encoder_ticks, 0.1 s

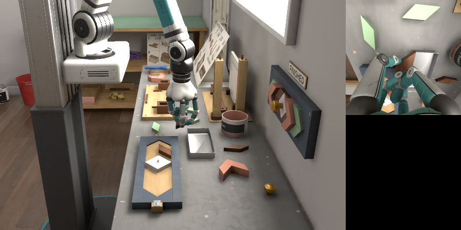R joints 30 22 136 2 22 20, 373 -174 66, 0 1 -100, 62 -79 -1, 27, tips 0 -21 147, -21 7 88, 13 17 147, -13 18 148, 14 5 114. Torso joints 717. Base. Camera 325 -1373 622, 1 91 -41, 100 -2 0
2386,2298,3593,2070,2302,2279,27,0,-21,147,-21,7,88,13,17,147,-13,18,148,14,5,114,717,0,0,2048

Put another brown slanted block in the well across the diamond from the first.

2480,2328,3536,2056,2327,2186,13,0,-15,144,-20,7,93,12,13,145,-12,14,146,16,6,109,717,0,0,2048
